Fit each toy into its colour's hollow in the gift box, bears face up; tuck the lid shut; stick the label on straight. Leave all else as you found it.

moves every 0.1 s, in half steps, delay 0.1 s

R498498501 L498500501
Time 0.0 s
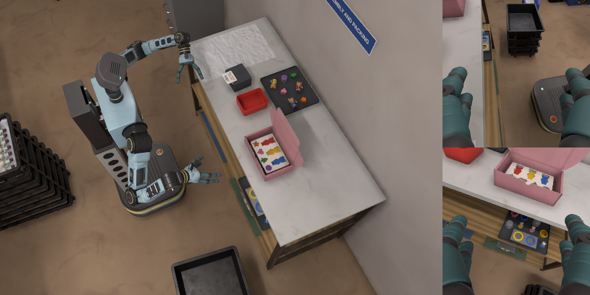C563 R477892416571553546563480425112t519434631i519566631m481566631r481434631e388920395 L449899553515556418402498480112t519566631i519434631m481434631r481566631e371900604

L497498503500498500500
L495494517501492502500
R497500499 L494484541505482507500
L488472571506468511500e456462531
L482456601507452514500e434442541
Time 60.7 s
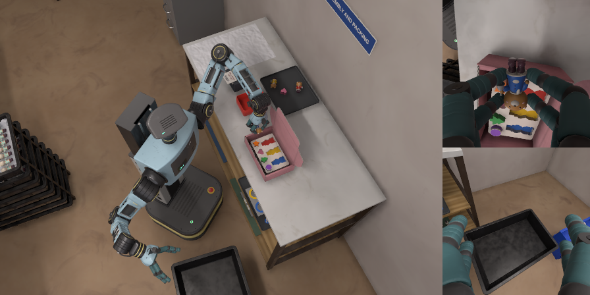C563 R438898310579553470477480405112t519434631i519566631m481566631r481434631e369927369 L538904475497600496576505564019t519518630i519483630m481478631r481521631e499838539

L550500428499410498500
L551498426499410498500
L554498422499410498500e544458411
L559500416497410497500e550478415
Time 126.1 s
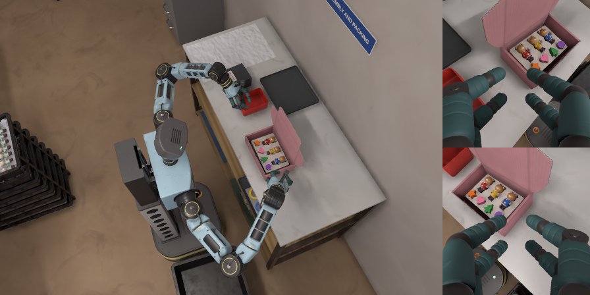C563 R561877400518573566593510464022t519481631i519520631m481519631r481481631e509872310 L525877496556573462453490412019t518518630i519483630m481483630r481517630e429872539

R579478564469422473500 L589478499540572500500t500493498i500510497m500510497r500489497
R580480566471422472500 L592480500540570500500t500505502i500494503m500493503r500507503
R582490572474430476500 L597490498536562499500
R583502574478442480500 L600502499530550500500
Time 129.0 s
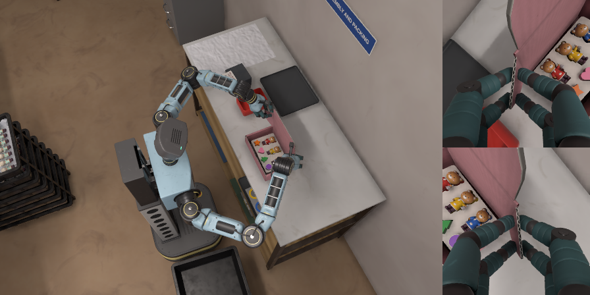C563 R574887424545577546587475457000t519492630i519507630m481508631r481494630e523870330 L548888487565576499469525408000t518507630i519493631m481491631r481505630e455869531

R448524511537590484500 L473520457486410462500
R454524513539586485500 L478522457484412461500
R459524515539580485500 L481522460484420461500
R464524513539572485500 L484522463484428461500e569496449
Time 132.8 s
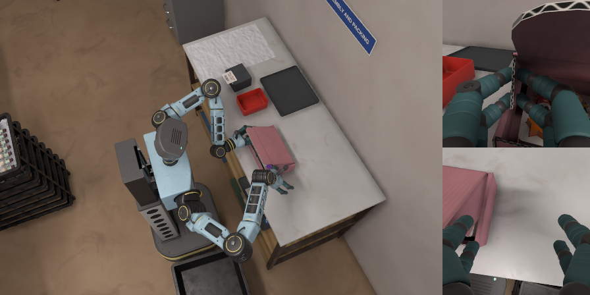C563 R565894405542585533557503418099t519442631i519558631m481558631r481442631e509848318 L534906473584508554554495416000t518506630i519492631m481492631r481506631e480859506

R570474604529460521500 Lt500494498m500516492
R550482618529460521500
R526500629530458523500
R507520634530456523500
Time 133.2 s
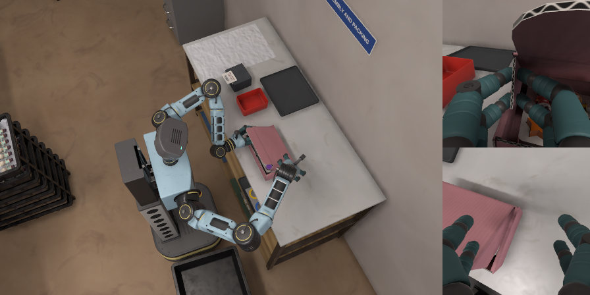C563 R575891423521582554572524435099t519442631i519558631m481558631r481442631e519850331 L533906473584508554554495416000t518507630i519492631m481492631r481506631e480859506

R489540636528454524500e554556606
R477552634528454524500e548564612
R471558630526456524500e537570618
R471560624524460523500
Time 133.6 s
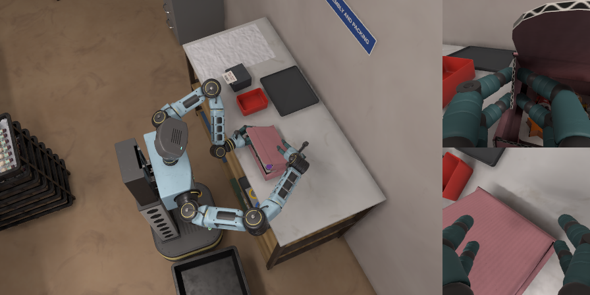C563 R573898444494573568581544461099t519442631i519558631m481558631r481442631e527860348 L533906473584508554554495416000t518507630i519493631m481492631r481506631e480859506

R474554597518466521500
R477548566514474516500
R480536533509484512500
R483526511504492505500
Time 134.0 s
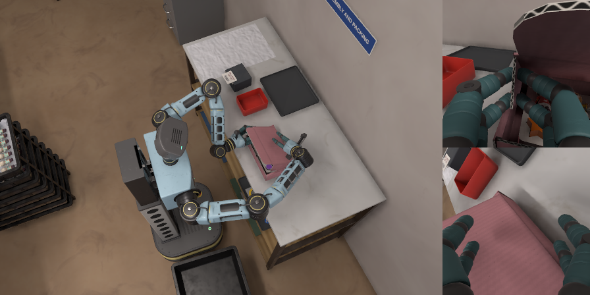C563 R570905458475565572581555479099t519442631i519558631m481558631r481442631e529869364 L533906473584508554554495416000t518507631i519493631m481492631r481506631e480859506

R485516499
R490508497
hold
hold
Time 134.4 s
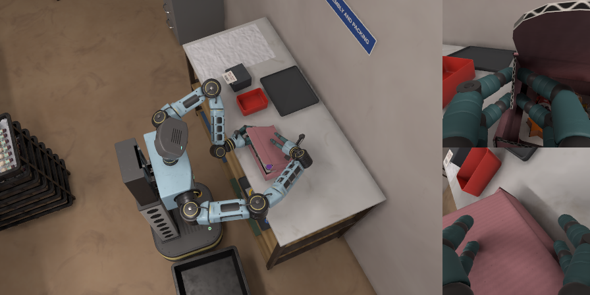C563 R569907458473564572580556480099t519442631i519558631m481558631r481442631e530871363 L533906473584508554554495416000t518507631i519493631m481492631r481506631e480859506

L498500501502502499500t500494498i500512494m500514493r500490495
L499500503504502500500t500498499i500505498m500506497r500496498e500484494
L499500503505504502500t500501500i500499500m500499500r500501500e500476487
L498498501t500503500i500497500m500497500r500503500
L496498500498500505500t500505500i500495500m500496500r500505500e497478497
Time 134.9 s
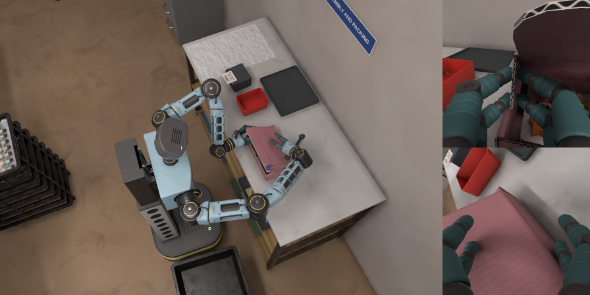C563 R569907458473564572580556480099t519442631i519558631m481558631r481442631e530871363 L533906474585507552553498415002t518509631i519491631m481489631r481507631e480856505

L490498495486498509500t500509500i500491499m500492499r500510500e493478498
L475498486470492517500t500507500i500493500e489472498
Rr500500501 L459498475455484523500m500496500e485464501
L448498464444480527500e482456498
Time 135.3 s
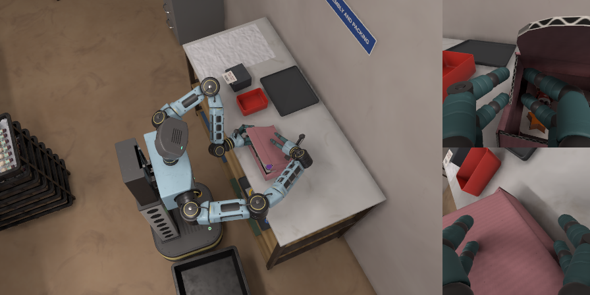C563 R569907458473564572580556480099t519442631i519558631m481558631r481442631e530871363 L530907472582521553556491418017t518517631i519484631m481482631r481516631e478851505

L445496456436478528500e477452500
L450488446429476528500m500501500e474466512
L456480438424474526500e479490523
L461474435423472522500e484506525
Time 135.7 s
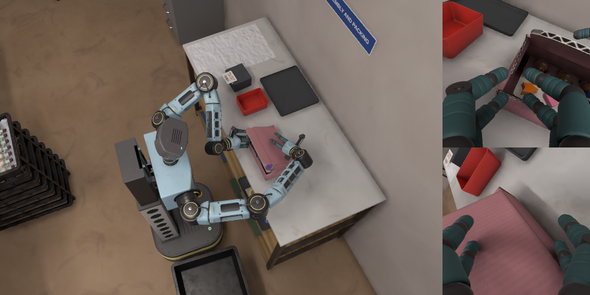C563 R569907457473564572580556480099t519442631i519558631m481558631r481442632e530871363 L522906464569553549569472433018t518517631i519483631m481483631r481517631e475845506

L468468435427468516500
Rr500500499 L478460434431462510500
L487452430434458507500
L500442425436452505500
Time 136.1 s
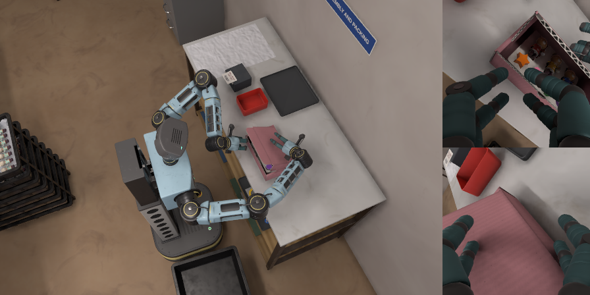C563 R569907458473564572580556480099t519442631i519558631m481558631r481442631e530871363 L517900452555576535582457463018t518517631i519483631m481483631r481517631e474847507

L511436426437448504500
L525432429444446499500
Rr500501500 L537434437452446497500
L550436450457448494500
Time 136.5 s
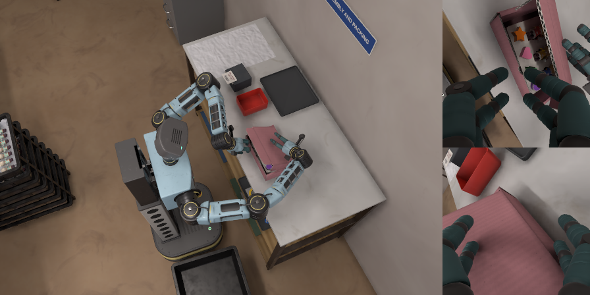C563 R569907458473564572580556480099t519442631i519558631m481558631r481442631e530871363 L520890440546586524588452505018t518517631i519483631m481483631r481517631e478846501

L558442461461450493500
L545458477472466493500
hold
Rr500501501 L506492498495494498500
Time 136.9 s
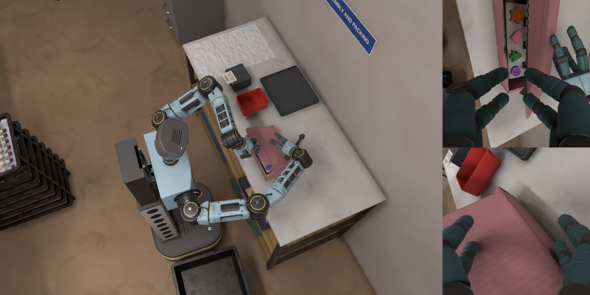C563 R569908458473564572580556480099t519442631i519558631m481558631r481442631e530871363 L528882435543589518582454533018t518517631i519483631m481483631r481517631e480845497

hold
hold
L497500499
R496500500 L500500500t500496500i500505500m500505500r500496500
R494500500500500500500
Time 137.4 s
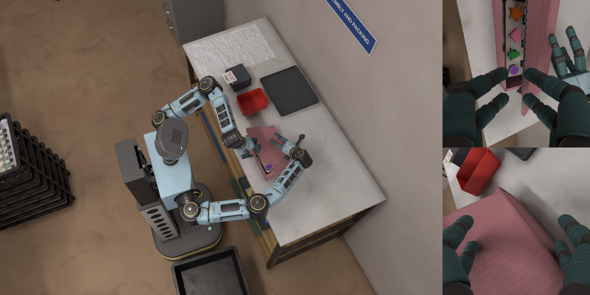C563 R569907457473564572580556480099t519442631i519558631m481558631r481442631e530871363 L528882435543588518582453534017t518516631i519484631m481484631r481516631e480845496

R493498498 L503502501t500496500i500505500m500505500r500496500
R493498498 L505504502499500503500t500496500i500505500m500505500r500496500
R493498498500500500500 L508506504t500496500i500505500m500505500r500496500
L508506505t500496500i500505500m500505500r500496500
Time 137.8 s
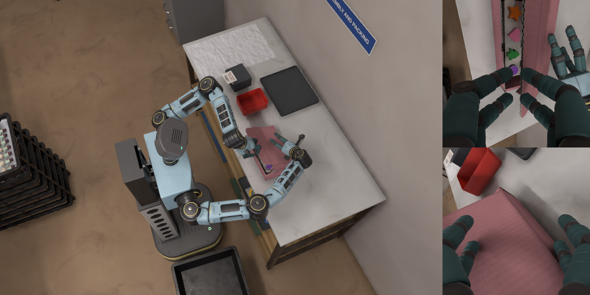C563 R568907457473564572580556480099t519442631i519558631m481558631r481443632e530871362 L529883435542589518582454534005t518511631i519490631m481490631r481511631e480846496

L510508505t500496500i500505500m500505500r500496500
R496500500500500500500 L513508506t500496500i500505500m500505500r500496500
Rr500499499 L513510506t500496500r500496500
L511514507501500497500t501500500i500501500m500501500r500499500
